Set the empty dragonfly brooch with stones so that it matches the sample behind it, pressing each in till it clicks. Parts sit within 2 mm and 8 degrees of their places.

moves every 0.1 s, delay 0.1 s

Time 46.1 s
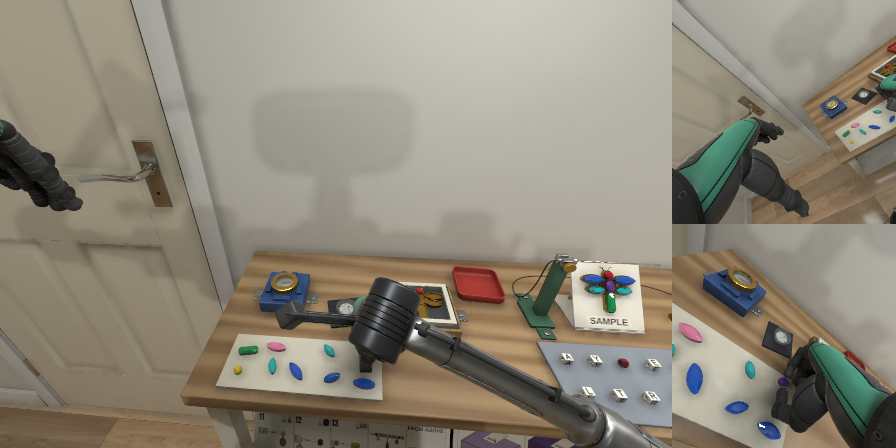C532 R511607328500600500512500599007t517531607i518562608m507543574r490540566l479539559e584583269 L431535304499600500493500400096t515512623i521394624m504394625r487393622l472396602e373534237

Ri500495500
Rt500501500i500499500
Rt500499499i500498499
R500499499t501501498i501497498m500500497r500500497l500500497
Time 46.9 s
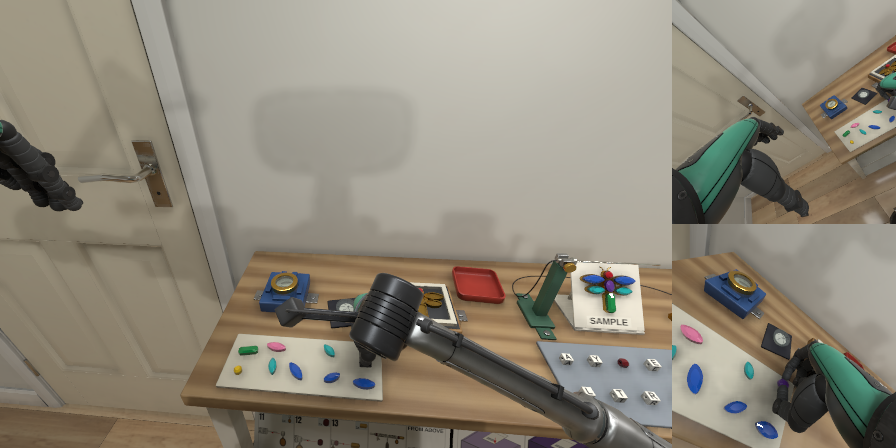C532 R512605329500600500506500600002t518534606i519557608m507544570r490540562l479540556e585581269 L431535304499600500493500400096t515512623i521394624m504394625r487393622l472396602e373534237

R519484517499467500500t500504498i500496498m500500497r500500497l500500498
R525487521500457500500m500500497r500500497l500500498
R528490523500452500500m500500497l500500498
R528492524500452501500
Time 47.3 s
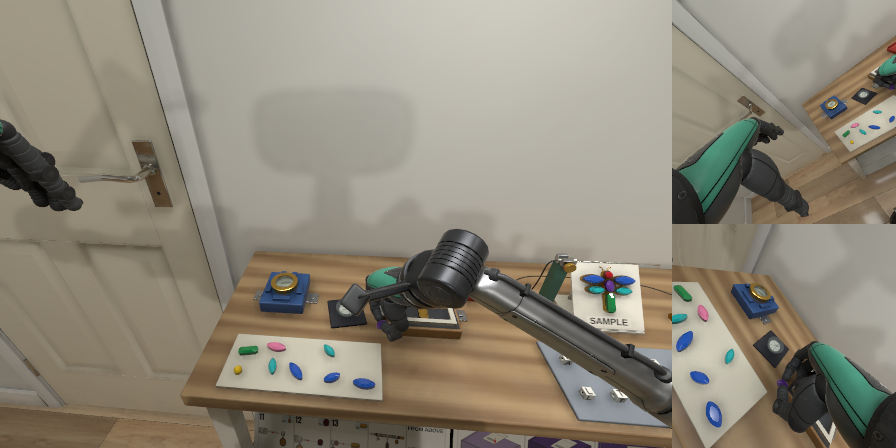C532 R520600335501600499458501591002t518534606i518557608m507544567r490540559l479540554e595576267 L431535304499600500493500400096t515512623i521394624m504394625r487393622l472396602e373534237

R527494525500452502500t500504499m500501498r500501499l500501499
R527496524500453501500
R524498522500457501500
R521501518500463501500t500504498r499501499
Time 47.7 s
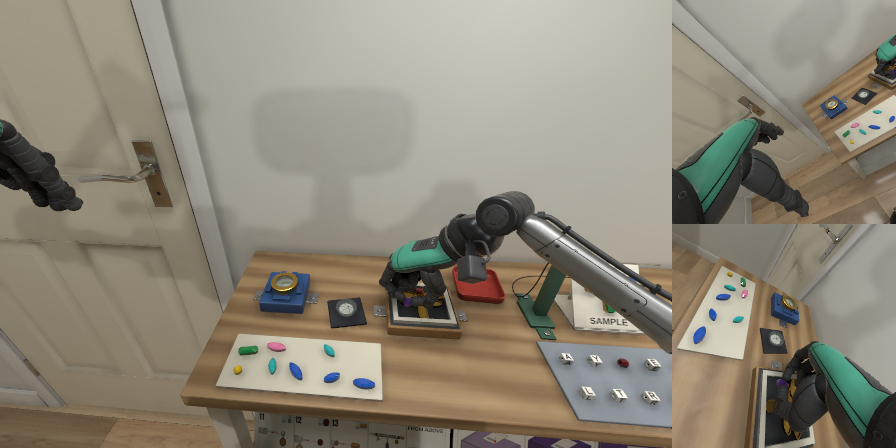C532 R532597347501600500407501537002t518534607i518557608m507545564r490541558l478541552e596568271 L431535304499600500493500400096t515512623i521394624m504394625r487393622l472396602e373534237

R514503512500473501500
R508504507500484500500
R504502503501493500500
Rr500501500
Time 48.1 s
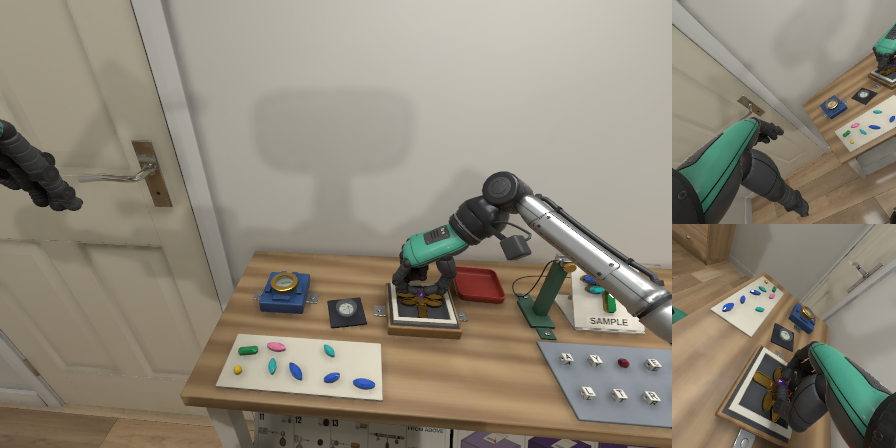C532 R536599350500600500401500510002t518534607i518557608m507545564r490542557l478541552e591566275 L431535304499600500493500400096t515512623i521394624m504394625r487393622l472396602e373534237

R501500500500500499500t500502499i501497499m500500501r500500501l500500501
Rm500499502r500500502
Rm500499503l501499502
Rr500500502
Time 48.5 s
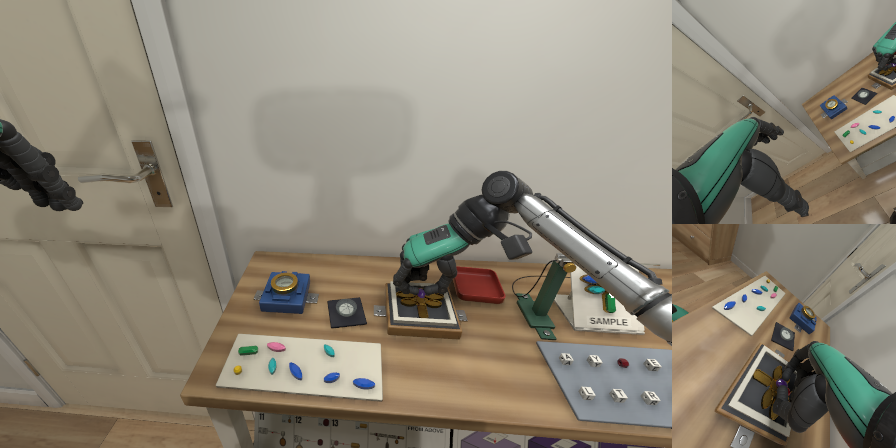C532 R537599350500600500400500510002t518534607i519557608m507544566r490542559l478541553e591566276 L431535304499600500493500400096t515512623i521394624m504394625r487393622l472396602e373534237

hold
hold
R500502499
R500504499
R500505500
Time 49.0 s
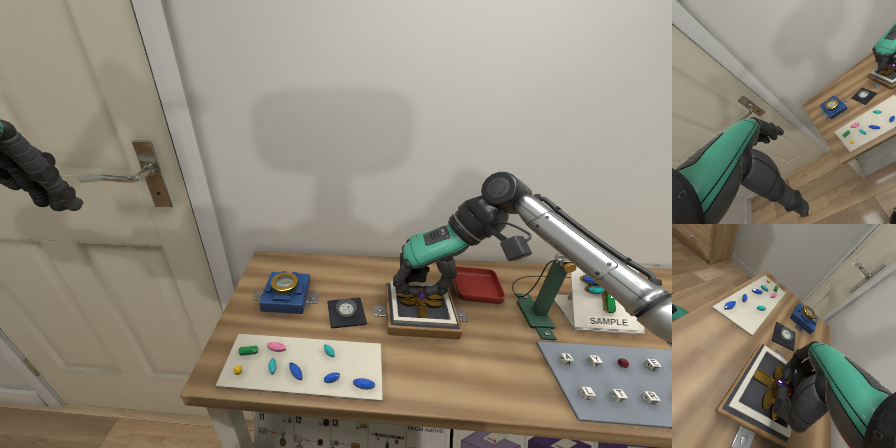C532 R537600350500600500400500510002t518534607i519557608m507544567r490542560l479540555e591566275 L431535304499600500493500400096t515512623i521394624m504394625r487393622l472396602e373534237

R500505500
R500504500
R500502500i500498499
R500501500t500501500i500499500
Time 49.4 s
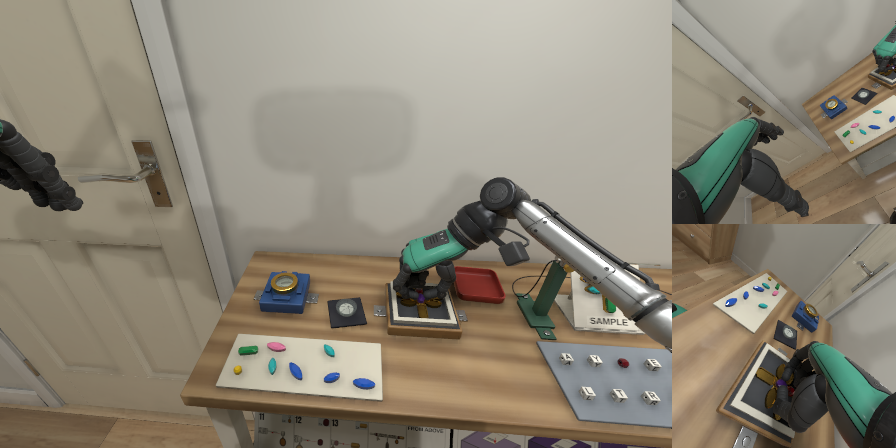C532 R537601350500600500400500510002t518534607i519556608m507544567r490542560l479540555e591567275 L431535304499600500493500400096t515512623i521394624m504394625r487393622l472396602e373534237

Rt500499500i500501500
Rt500498500i500502500
Rt500497500i500503500
hold
Rt501500500i499503500m500500503r500500502l500500502
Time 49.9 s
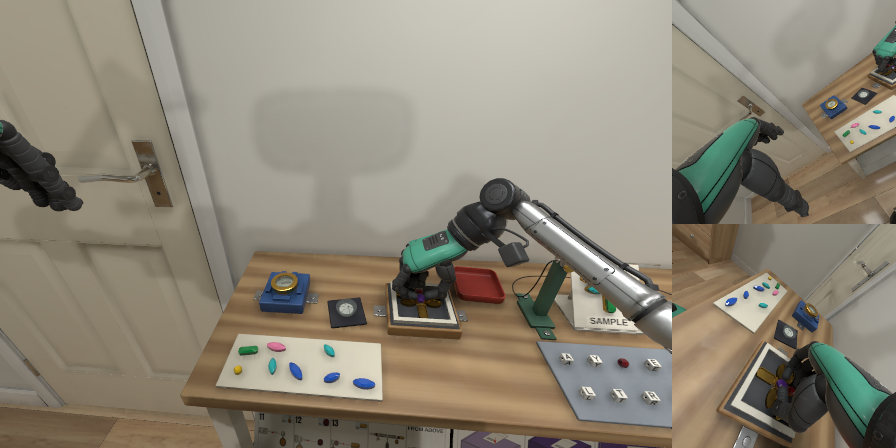C532 R537602350500600500400500510004t518532607i519558608m507544567r490542560l479540555e590567275 L431535304499600500493500400096t515512623i521394624m504394625r487393622l472396602e373534237

R500496499t500502500m500500505l500499502
R500493499t500503500i500497500m500500506r500499505l500499505
R500494500t499505500i500495500
Rt500505500r500499503
